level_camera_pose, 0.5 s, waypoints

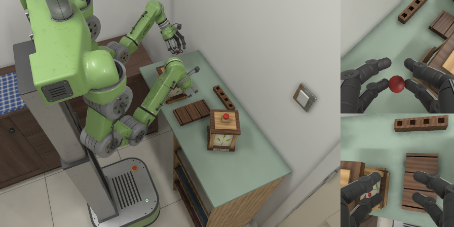R 85 1008 926, 29 87 40, 50 22 -84, 47, tips 18 -31 147, 18 31 146, -18 31 146, -18 -31 146. L 46 996 1198, 51 82 -25, -45 1 -89, 18, tips 18 17 147, 18 -17 147, -18 -20 147, -18 19 148. Base. Camera 1188, -1 80 60, 100 1 0
R521752482529587540550522416047t500500500i500500500m500500500r500500500 L512749549551582475455501411018t500500500i500500500m500500500r500500500 B500500500

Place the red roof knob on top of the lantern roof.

L505739520528582450413500451019m500509497r500492497
